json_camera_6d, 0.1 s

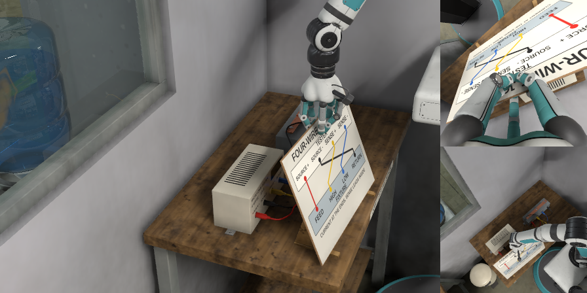R 261 -51 1617, 6 86 51, -91 -16 37, 15, tips 0 -8 147, 11 -2 148, 10 17 147, -10 16 147, -10 -4 147. Base. Camera 1069, -5 -86 -51
{"arm": {"position": [0.261, -0.051, 1.617], "rotation": [-0.403, 0.489, -0.774, -0.913, -0.160, 0.375], "gripper": 0.015, "thumb": [0.000, -0.008, 0.147], "index": [0.011, -0.002, 0.148], "middle": [0.010, 0.017, 0.147], "ring": [-0.010, 0.016, 0.147], "little": [-0.010, -0.004, 0.147]}, "base": [0.000, 0.000, 0.000]}

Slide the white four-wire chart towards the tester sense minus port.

{"arm": {"position": [0.268, -0.065, 1.642], "rotation": [-0.387, 0.493, -0.780, -0.921, -0.158, 0.357], "gripper": 0.000, "thumb": [0.000, -0.004, 0.145], "index": [0.003, 0.000, 0.144], "middle": [0.007, 0.010, 0.144], "ring": [-0.007, 0.010, 0.144], "little": [-0.005, 0.000, 0.144]}, "base": [0.000, 0.000, 0.000]}
